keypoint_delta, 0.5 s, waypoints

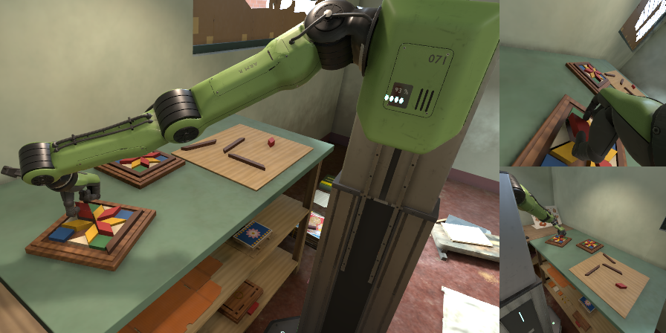R -380 516 675, -1 100 5, 18 -5 98, 13, tips 18 27 107, 18 65 108, 6 45 64, -11 42 57. Base. Camera 572, 4 47 88, 100 -9 0

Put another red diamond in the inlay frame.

R501518503500499506496501482t499502499i501494497m500500500r500500500 B500500501
